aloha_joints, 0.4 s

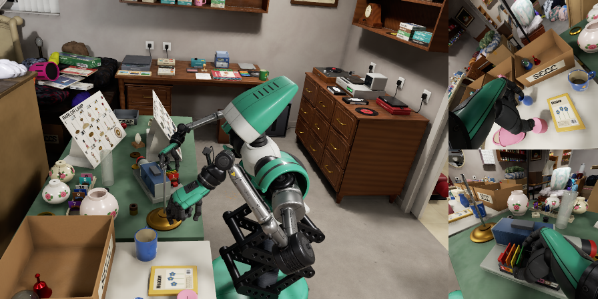R joints 98 117 -98 126 140 -40 -23, 392 -309 822, -6 65 -76, 97 20 10, 33, tips 15 14 124, 15 80 125, 7 45 63, -10 43 55, -22 42 51. L joints 80 70 -18 118 78 -106 35, 479 325 1045, 0 -1 -100, -100 -1 0, 37, tips 15 -11 124, 15 -83 126, 6 -43 74, -10 -40 66, -21 -39 60. Torso joints 126. Base. Camera 678 1110 1701, -32 -83 -46, -94 32 8
[1.393, 1.225, -0.322, 2.059, 1.358, -1.847, 0.603, 0.39, 0.015, -0.011, 0.124, 0.015, -0.083, 0.126, 0.006, -0.043, 0.074, -0.010, -0.040, 0.066, -0.021, -0.039, 0.060, 1.705, 2.035, -1.710, 2.207, 2.440, -0.692, -0.399, 0.35, 0.015, 0.014, 0.124, 0.015, 0.080, 0.125, 0.007, 0.045, 0.063, -0.010, 0.043, 0.055, -0.022, 0.042, 0.051, 0.126, 0.000, 0.000, 0.000]

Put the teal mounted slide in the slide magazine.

[1.392, 1.226, -0.321, 2.060, 1.359, -1.846, 0.603, 0.39, 0.014, -0.011, 0.124, 0.015, -0.083, 0.126, 0.006, -0.043, 0.074, -0.010, -0.040, 0.066, -0.021, -0.039, 0.060, 1.703, 2.049, -1.662, 2.219, 2.435, -0.717, -0.357, 0.36, 0.015, 0.012, 0.124, 0.015, 0.081, 0.125, 0.007, 0.042, 0.070, -0.010, 0.040, 0.061, -0.021, 0.039, 0.055, 0.126, 0.000, 0.000, 0.000]
